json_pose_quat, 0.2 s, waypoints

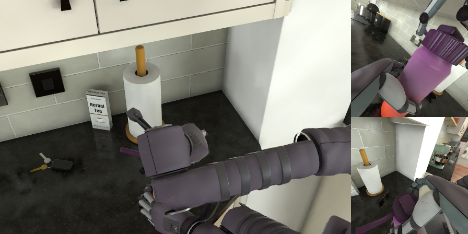R 537 89 267, 45 -13 -89, -26 -97 1, 92, tips 15 -12 139, 24 94 141, 6 95 140, -9 33 66, -23 34 57. L 540 83 128, 48 -77 -42, -85 -53 -1, 68, tips 15 -2 140, 22 -84 141, 5 -87 141, -12 -89 136, -27 -82 120. Camera 193 578 934, 41 -61 -68, -83 -56 0
{"right": {"position": [0.537, 0.089, 0.267], "rotation": [0.034, 0.963, -0.126, 0.237], "gripper": 0.092, "thumb": [0.015, -0.012, 0.139], "index": [0.024, 0.094, 0.141], "middle": [0.006, 0.095, 0.140], "ring": [-0.009, 0.033, 0.066], "little": [-0.023, 0.034, 0.057]}, "left": {"position": [0.540, 0.083, 0.128], "rotation": [0.259, 0.735, -0.410, 0.474], "gripper": 0.068, "thumb": [0.015, -0.002, 0.140], "index": [0.022, -0.084, 0.141], "middle": [0.005, -0.087, 0.141], "ring": [-0.012, -0.089, 0.136], "little": [-0.027, -0.082, 0.120]}}

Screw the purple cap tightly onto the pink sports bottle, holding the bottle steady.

{"right": {"position": [0.536, 0.088, 0.268], "rotation": [0.004, 0.971, -0.003, 0.239], "gripper": 0.089, "thumb": [0.015, -0.010, 0.140], "index": [0.024, 0.093, 0.141], "middle": [0.006, 0.094, 0.141], "ring": [-0.009, 0.032, 0.069], "little": [-0.022, 0.032, 0.062]}, "left": {"rotation": [0.258, 0.735, -0.410, 0.474], "gripper": 0.053, "thumb": [0.014, -0.044, 0.133], "index": [0.021, -0.058, 0.136], "middle": [0.004, -0.070, 0.137], "ring": [-0.012, -0.081, 0.135], "little": [-0.027, -0.080, 0.120]}}
